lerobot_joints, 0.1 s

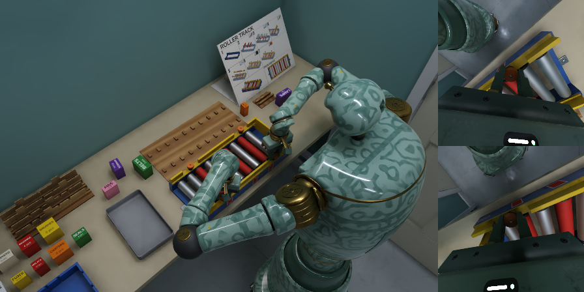R joints 89 19 -99 119 -133 100 84, 338 -30 926, 0 0 -100, 23 97 0, 25. L joints 64 62 -72 134 108 -113 -127, 339 246 925, 0 0 -100, 80 60 0, 25. Torso joints 338. Base. Camera -160 758 2134, 44 -43 -79, -68 -73 1
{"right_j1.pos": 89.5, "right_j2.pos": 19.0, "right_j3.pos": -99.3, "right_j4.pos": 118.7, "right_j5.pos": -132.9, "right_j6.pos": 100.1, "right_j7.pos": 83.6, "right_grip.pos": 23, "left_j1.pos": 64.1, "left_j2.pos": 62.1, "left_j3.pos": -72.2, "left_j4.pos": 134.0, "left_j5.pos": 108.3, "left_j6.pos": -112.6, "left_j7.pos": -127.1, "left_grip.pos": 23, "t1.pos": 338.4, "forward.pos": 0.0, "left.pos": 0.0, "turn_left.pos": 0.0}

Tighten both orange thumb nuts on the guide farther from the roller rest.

{"right_j1.pos": 88.7, "right_j2.pos": 19.1, "right_j3.pos": -98.6, "right_j4.pos": 118.6, "right_j5.pos": -133.6, "right_j6.pos": 101.1, "right_j7.pos": 87.8, "right_grip.pos": 15, "left_j1.pos": 63.7, "left_j2.pos": 62.0, "left_j3.pos": -71.8, "left_j4.pos": 133.9, "left_j5.pos": 108.3, "left_j6.pos": -112.9, "left_j7.pos": -132.1, "left_grip.pos": 14, "t1.pos": 338.4, "forward.pos": 0.0, "left.pos": -0.1, "turn_left.pos": 0.0}
